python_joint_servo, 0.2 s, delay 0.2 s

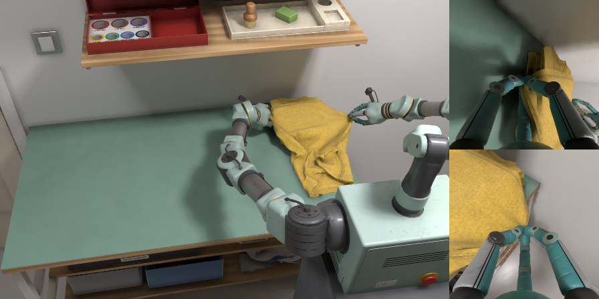R joints 96 34 -131 70 -18 10 -125, 734 -198 834, 63 48 -61, 32 -87 -36, 0, tips 0 -6 148, 5 4 148, -7 6 148. L joints 69 22 -65 47 -104 47 -39, 783 131 821, 59 -51 -62, 52 -34 78, 2, tips 0 8 148, 7 -3 148, -9 -6 149. Torso joints 283. Base. Camera -551 503 1993, 70 -11 -70, -14 -99 1
right.servo_j([1.679, 0.594, -2.282, 1.229, -0.312, 0.172, -2.185])
right.gripper.move(0.000)
right.move_thumb(0.000, -0.006, 0.148)
right.move_index(0.005, 0.004, 0.148)
right.move_middle(-0.007, 0.006, 0.148)
left.servo_j([1.197, 0.382, -1.130, 0.824, -1.823, 0.827, -0.672])
left.gripper.move(0.002)
left.move_thumb(0.000, 0.008, 0.148)
left.move_index(0.007, -0.003, 0.148)
left.move_middle(-0.009, -0.006, 0.149)
torso.move(0.283)
base.move(0.000, 0.000, 0.000)

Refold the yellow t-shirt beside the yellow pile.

right.servo_j([1.673, 0.593, -2.278, 1.223, -0.314, 0.174, -2.187])
right.gripper.move(0.034)
right.move_thumb(0.000, 0.019, 0.131)
right.move_index(-0.023, -0.013, 0.122)
right.move_middle(0.022, -0.013, 0.122)
left.servo_j([1.196, 0.380, -1.129, 0.821, -1.822, 0.826, -0.675])
left.gripper.move(0.038)
left.move_thumb(0.000, -0.021, 0.128)
left.move_index(-0.026, 0.015, 0.118)
left.move_middle(0.026, 0.015, 0.118)
